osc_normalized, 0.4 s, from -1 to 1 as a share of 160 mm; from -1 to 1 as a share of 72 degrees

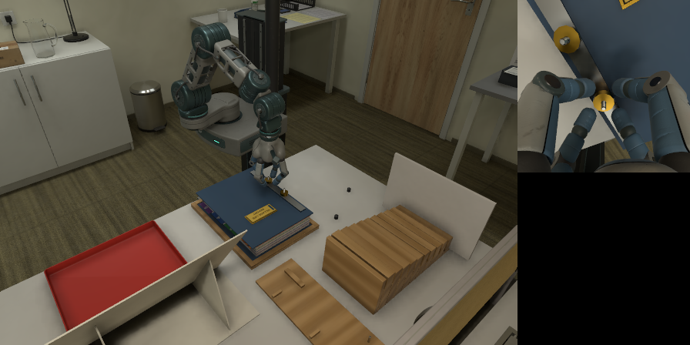R 222 431 842, 0 0 -100, 22 -98 0, 35, tips 0 -27 158, 27 0 158, 0 27 157, -27 0 157. Base. Camera 929 1134 1597, -55 -59 -59, -72 69 -1

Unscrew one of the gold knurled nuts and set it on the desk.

[0.000, 0.000, 0.000, 0.000, 0.000, 0.018, 0.76, 0.000, 0.033, 0.003, -0.035, 0.000, 0.000, 0.000, -0.068, 0.000, 0.047, 0.000, -0.001, 0.000, 0.000, 0.000]
